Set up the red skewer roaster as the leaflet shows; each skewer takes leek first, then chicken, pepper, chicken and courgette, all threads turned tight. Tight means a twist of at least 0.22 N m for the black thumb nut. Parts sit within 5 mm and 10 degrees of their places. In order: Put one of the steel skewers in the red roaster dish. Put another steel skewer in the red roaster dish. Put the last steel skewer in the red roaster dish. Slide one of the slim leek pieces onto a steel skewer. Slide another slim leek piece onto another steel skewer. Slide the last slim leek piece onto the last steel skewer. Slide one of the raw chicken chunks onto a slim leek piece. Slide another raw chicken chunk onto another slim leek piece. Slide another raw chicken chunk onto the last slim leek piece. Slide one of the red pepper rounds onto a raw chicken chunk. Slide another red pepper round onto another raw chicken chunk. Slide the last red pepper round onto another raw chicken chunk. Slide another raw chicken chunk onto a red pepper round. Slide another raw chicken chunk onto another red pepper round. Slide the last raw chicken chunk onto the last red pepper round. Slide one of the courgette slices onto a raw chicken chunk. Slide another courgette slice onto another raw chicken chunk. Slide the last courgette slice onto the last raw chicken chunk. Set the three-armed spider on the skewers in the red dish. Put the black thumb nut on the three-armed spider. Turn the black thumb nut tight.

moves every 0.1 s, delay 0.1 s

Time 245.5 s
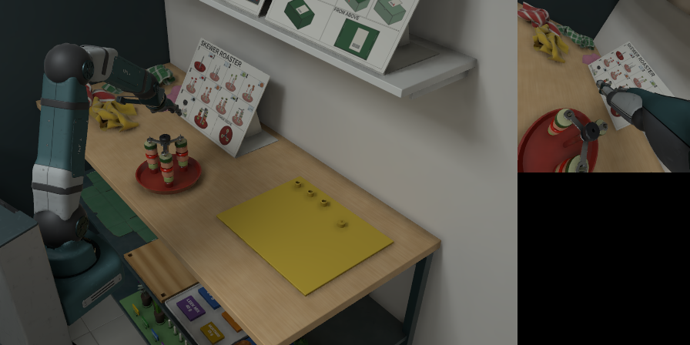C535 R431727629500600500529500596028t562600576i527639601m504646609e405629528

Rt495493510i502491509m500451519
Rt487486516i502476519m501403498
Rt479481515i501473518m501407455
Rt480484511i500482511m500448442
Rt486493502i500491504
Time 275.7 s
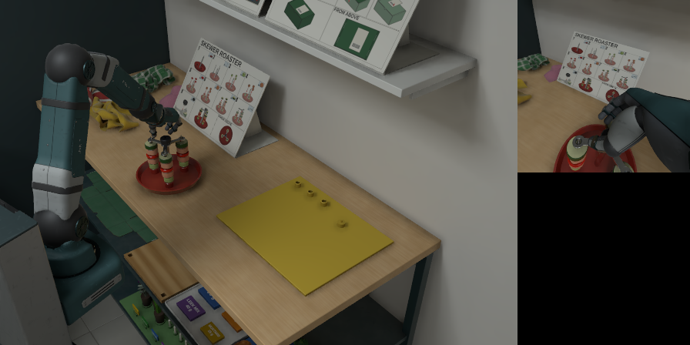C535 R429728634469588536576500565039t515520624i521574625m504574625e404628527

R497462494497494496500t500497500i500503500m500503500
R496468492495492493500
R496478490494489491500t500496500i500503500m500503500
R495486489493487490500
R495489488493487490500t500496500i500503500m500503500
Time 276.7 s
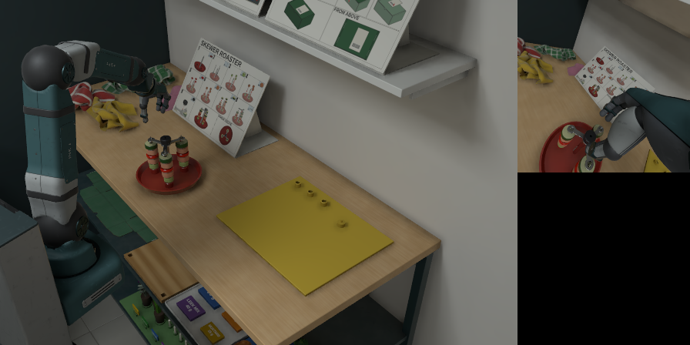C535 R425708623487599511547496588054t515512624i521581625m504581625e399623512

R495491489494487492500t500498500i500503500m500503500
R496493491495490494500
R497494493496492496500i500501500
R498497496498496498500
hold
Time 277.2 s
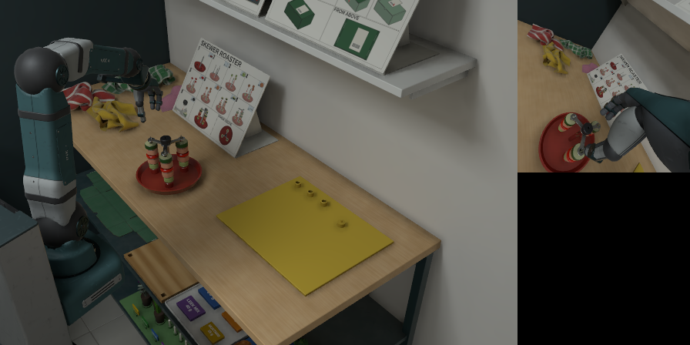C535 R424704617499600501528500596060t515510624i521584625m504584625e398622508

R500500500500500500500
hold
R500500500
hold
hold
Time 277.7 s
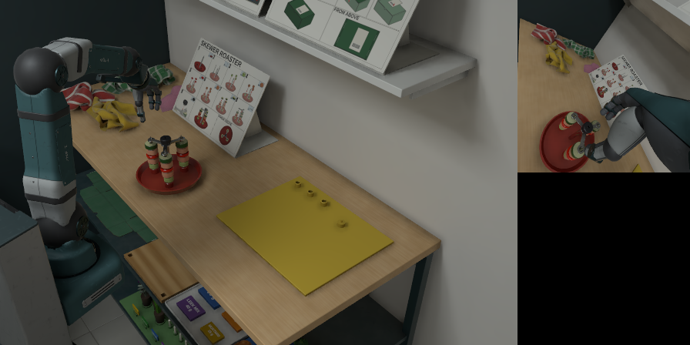C535 R424704617500600500527500596060t515510624i521584625m504585625e398622507

hold
hold
hold
hold
hold
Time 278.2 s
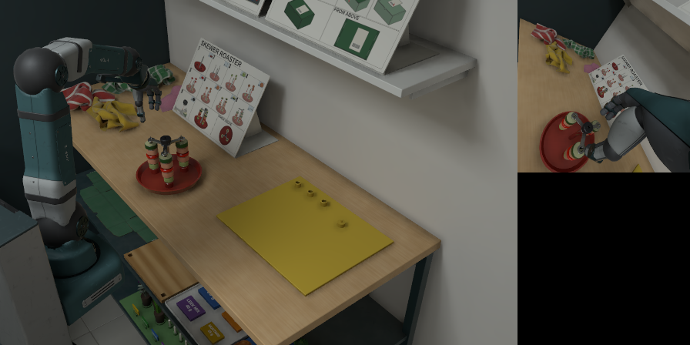C535 R424704617500600500527500596060t515510624i521584625m504585625e398622507

done
